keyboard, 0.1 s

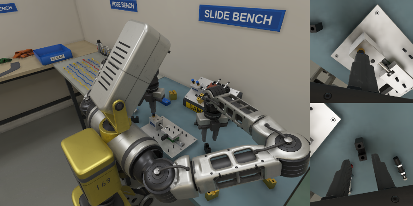R 190 572 578, 0 100 0, 100 0 10, 34. L -42 548 760, 0 100 0, 94 0 -35, 0. Base. Camera 659, -3 55 83, 100 6 0

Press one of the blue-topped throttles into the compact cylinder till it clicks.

L> a1 f3 w1
